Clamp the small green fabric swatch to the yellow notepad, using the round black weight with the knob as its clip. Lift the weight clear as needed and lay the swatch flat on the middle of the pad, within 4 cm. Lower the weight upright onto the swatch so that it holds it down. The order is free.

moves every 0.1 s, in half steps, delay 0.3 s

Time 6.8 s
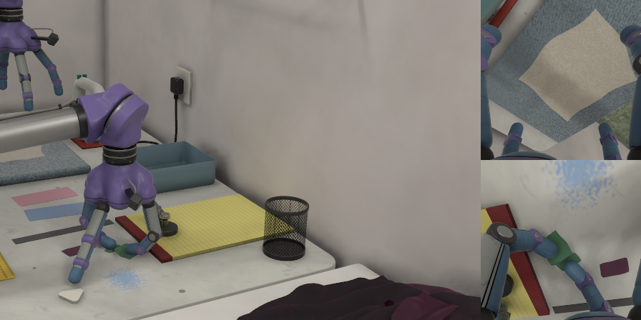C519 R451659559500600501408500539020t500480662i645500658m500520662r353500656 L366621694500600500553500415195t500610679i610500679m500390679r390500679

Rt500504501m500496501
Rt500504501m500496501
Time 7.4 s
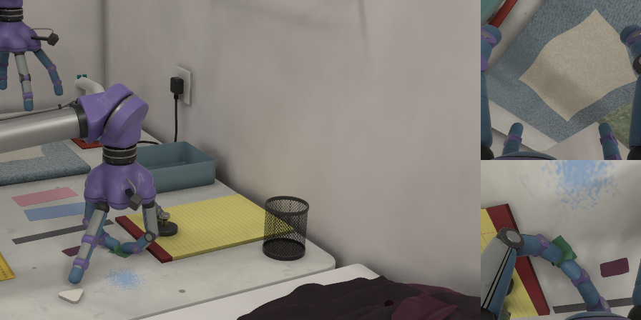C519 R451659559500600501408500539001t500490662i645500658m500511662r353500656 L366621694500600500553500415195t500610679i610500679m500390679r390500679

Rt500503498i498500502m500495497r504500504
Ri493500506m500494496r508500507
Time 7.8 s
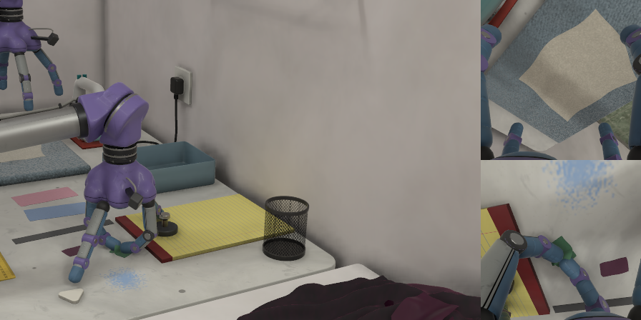C519 R451658559500600500408500539000t500491663i645500658m500510663r353500657 L366621694500600500553500415195t500610679i610500679m500390679r390500679

Rt500503498i492500506r508500507
hold
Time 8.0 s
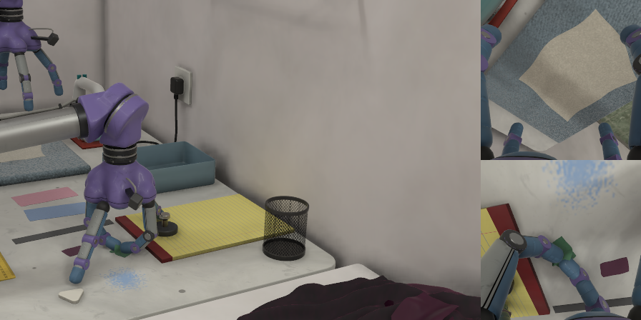C519 R451658559500600501408500539000t500491662i642500661m500510662r354500658 L366621694500600500553500415195t500610679i610500679m500390679r390500679

hold
R499490498i495500504r510500508
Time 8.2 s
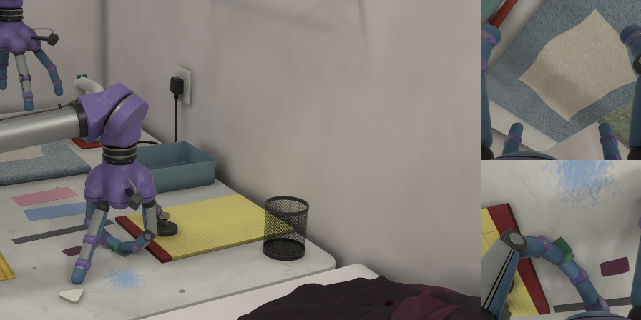C519 R451658559500600501408500539000t500491663i639500664m500510663r355500658 L366621694500600500553500415195t500610679i610500679m500390679r390500679

R500470500m500496497r510500508
R503450501t500502499i499500500m500496498
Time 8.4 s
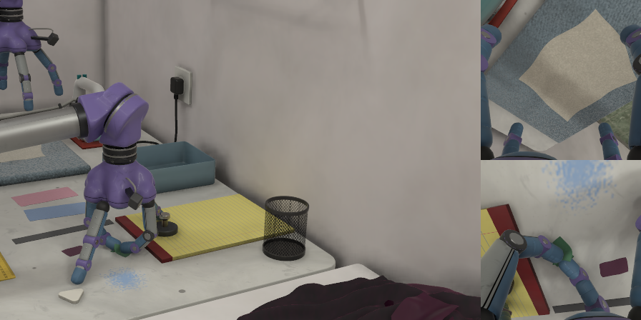C519 R451658559500600500408500539000t500491663i637500665m500510663r355500659 L366621694500600500553500415195t500610679i610500679m500390679r390500679

R506438506i503500497m500497498r504500503
R515434512i505500496
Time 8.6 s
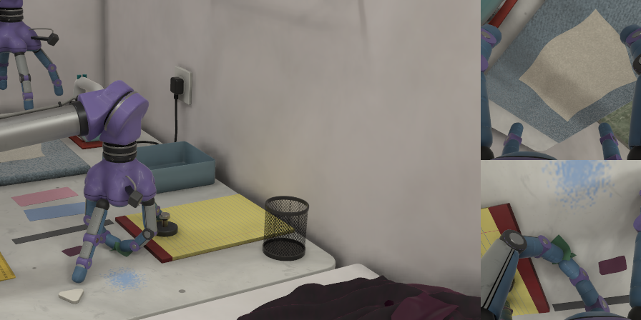C519 R451655559500600500408500539000t500491663i632500669m500510663r363500665 L367621694500600500553500415195t500610679i610500679m500390679r390500679

R521440517i508500494r501500500
R516462513i509500493m500498499r499500499
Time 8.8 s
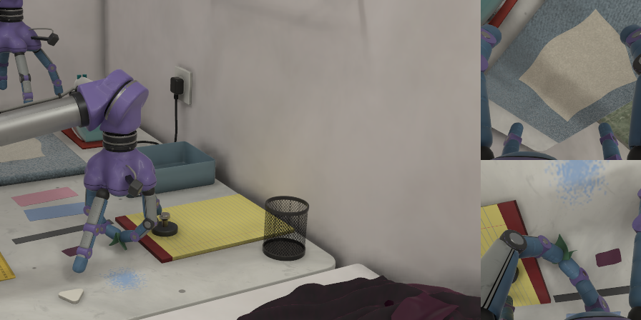C519 R451649559500600500408500539000t500491663i630500670m500510663r365500667 L366621694500600500553500415195t500610679i610500679m500390679r390500679

R506488506t500501499i508500494
Rr498500498
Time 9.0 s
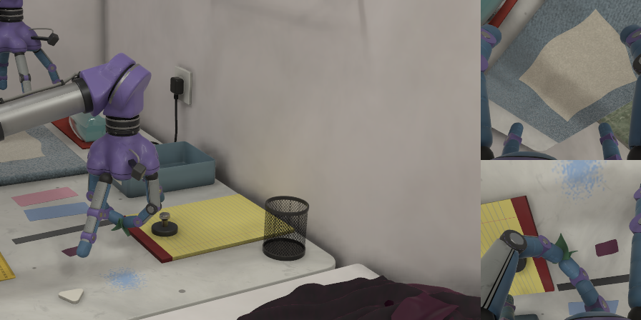C519 R454642561500600500408500539000t500491663i632500669m500510663r366500668 L366621694500600500553500415195t500610679i610500679m500390679r390500679

Ri506500495r498500498
Rr497500498
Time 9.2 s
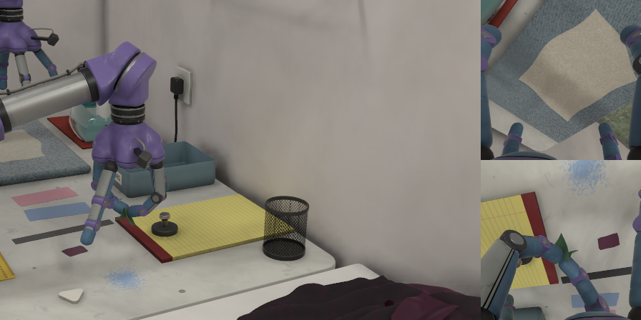C519 R454641562500600500408500539000t500491663i635500667m500510663r365500667 L366621694500600500553500415195t500610679i610500679m500390679r390500679

hold
Ri503500497r498500499
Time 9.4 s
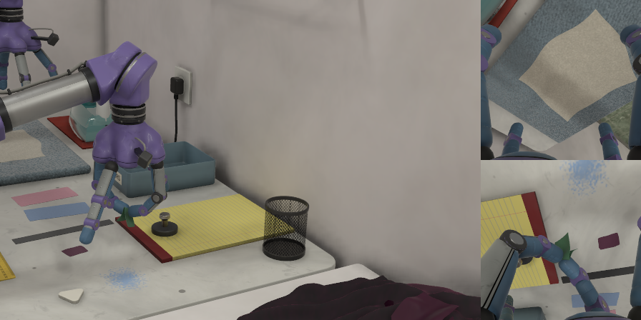C519 R454641562500600500408500539000t500490663i639500664m500510663r365500666 L366621694500600500553500415195t500610679i610500679m500390679r390500679

R502498506
R510492527502504499500
R520484552502510499500
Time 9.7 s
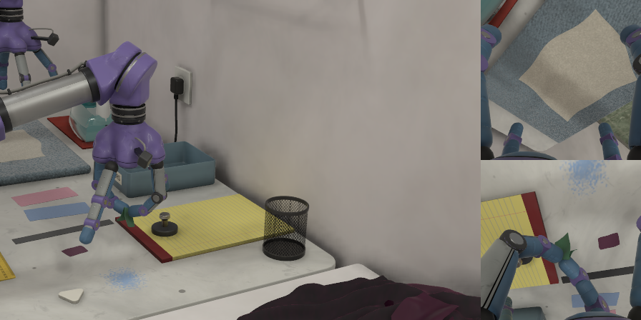C519 R454641562500600500408500539000t500490663i637500665m500510663r362500664 L367621694500600500553500415195t500610679i610500679m500390679r390500679

R529476572502514499500i506500495
R534474583503514498500
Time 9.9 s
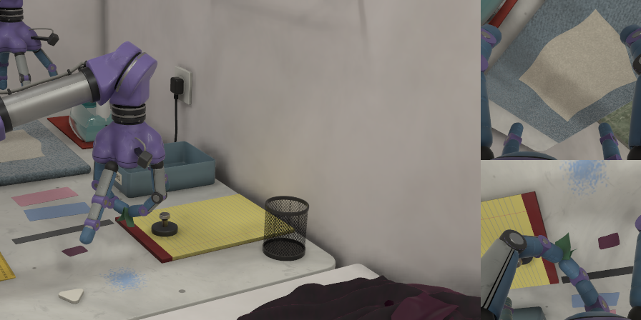C519 R455641563500600500408500540000t500490663i636500666m500510663r362500664 L366621694500600500553500415195t500610679i610500679m500390679r390500679

R542480585503514498500
R548496576502514496500
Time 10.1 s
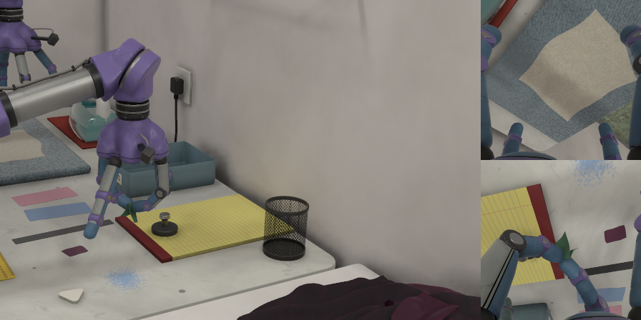C519 R457639569500600501410500544000t500490663i636500666m500510663r362500664 L366621694500600500553500415195t500610679i610500679m500390679r390500679

R555518555502510496500r499500499
R555538536502508496500
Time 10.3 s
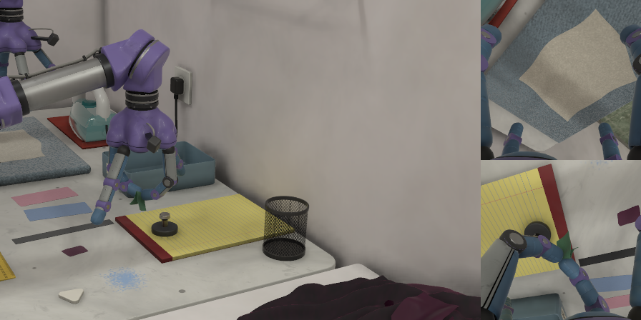C519 R461636578500600502412499548000t500490663i638500665m500510663r362500664 L366621694500600500553500415195t500610679i610500679m500390679r390500679

R546546522
R532548520502504496500
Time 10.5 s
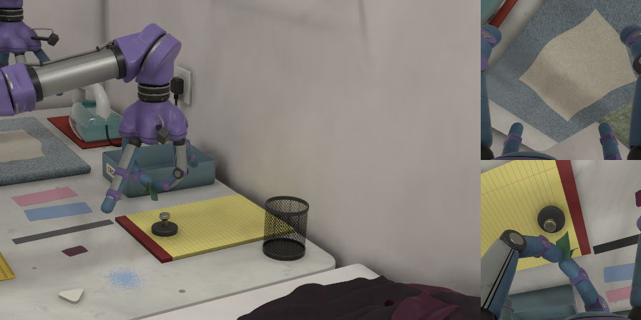C519 R466636586501600503415499553000t500490663i638500664m500510663r362500664 L367621694500600500553500415195t500610679i610500679m500390679r390500679

R514546517
R494540516
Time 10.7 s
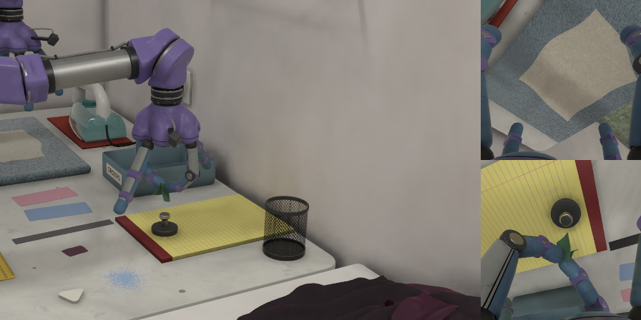C519 R472641589501600503416499555000t500490663i638500664m500510663r361500663 L367621694500600500553500415195t500610679i610500679m500390679r390500679

R482532517
R478524514
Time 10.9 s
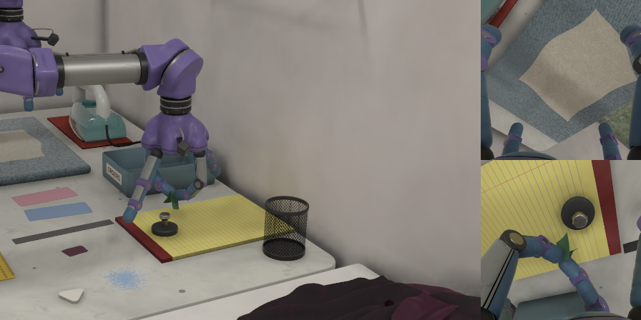C519 R474645591501600503417499555000t500490663i638500664m500510663r361500663 L366621694500600500553500415195t500610679i610500679m500390679r390500679

R483520511
R492516506
